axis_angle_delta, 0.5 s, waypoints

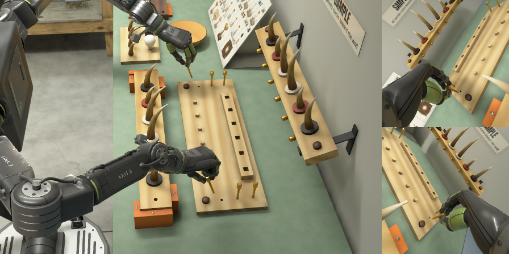R 578 -244 110, 32 -1 -95, 82 50 27, 4, tips 16 37 124, 24 55 125, 6 58 125, -10 41 57, -22 41 51. L 581 274 109, 31 0 -95, -82 51 -27, 5, tips 15 -36 124, 24 -57 126, 6 -55 125, -10 -41 57, -22 -41 52. Base. Camera 420 -1076 1089, 10 72 -69, 99 -12 2

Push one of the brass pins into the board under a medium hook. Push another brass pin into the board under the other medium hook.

right position: -4.6 -0.3 0.3; rotation: 0.00 -1.00 0.00 19.8; gripper: 0.0; thumb: 0.0 1.1 -0.4; index: -0.1 -0.5 -0.2; middle: 0.0 -0.8 -0.3; ring: 0.0 0.2 -0.1; little: 0.0 0.0 -0.1
left position: -4.6 0.3 0.2; rotation: 0.00 -1.00 0.02 19.9; gripper: 0.0; thumb: 0.1 -1.2 -0.4; index: -0.2 0.7 -0.3; middle: 0.0 0.5 -0.3; ring: 0.0 -0.2 -0.1; little: 0.0 0.0 0.0
base: 0.0 0.0 0.0
